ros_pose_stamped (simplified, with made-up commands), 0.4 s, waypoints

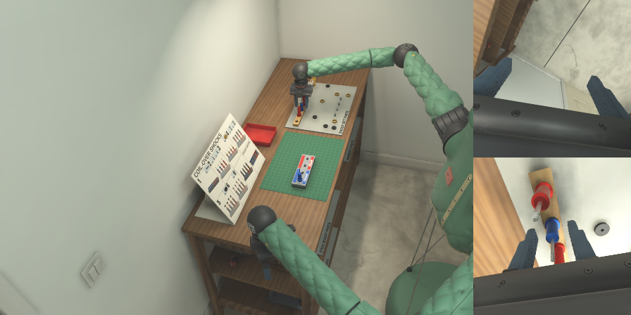R 620 -817 56, 0 0 -100, -94 34 0, 44. L 821 257 231, 0 0 -100, 0 100 0, 110. Base. Camera 755 1018 1395, 10 -73 -67, -99 -3 -12
right_pose: {position: {x: 0.6198, y: -0.8173, z: 0.0558}, orientation: {x: 0.575, y: -0.818, z: -0.001, w: 0.000}}
right_gripper: {position: 0.0444}
left_pose: {position: {x: 0.8212, y: 0.2571, z: 0.2305}, orientation: {x: 0.000, y: -1.000, z: -0.001, w: 0.001}}
left_gripper: {position: 0.1100}
base: {forward: 0.0000, left: 0.0000, turn_left: 0.000}

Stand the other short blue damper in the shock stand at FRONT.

right_pose: {position: {x: 0.6197, y: -0.8172, z: 0.0558}, orientation: {x: 0.572, y: -0.820, z: 0.002, w: 0.000}}
right_gripper: {position: 0.0044}
left_pose: {position: {x: 0.8213, y: 0.2569, z: 0.2305}, orientation: {x: 0.000, y: -1.000, z: -0.001, w: 0.000}}
base: {forward: 0.0000, left: 0.0001, turn_left: 0.000}
